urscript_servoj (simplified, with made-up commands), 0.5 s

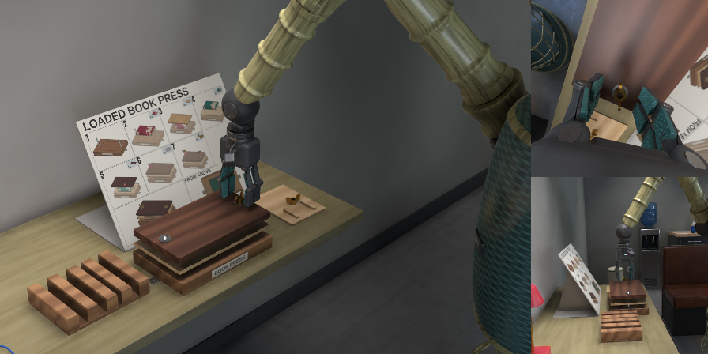R joints 141 0 -18 112 22 -32 91, 673 -377 126, 0 0 -100, 83 -56 0, 60. Torso joints 617. Camera 629 1368 1139, -1 -87 -49, -100 0 3
servoj([2.4526, -0.0067, -0.3225, 1.9482, 0.3887, -0.5668, 1.5813])
rq_move(118)
set_torso([0.617])

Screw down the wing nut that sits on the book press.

servoj([2.5020, 0.1815, -0.1809, 1.9469, -0.0699, -0.5372, 0.8660])
set_torso([0.616])
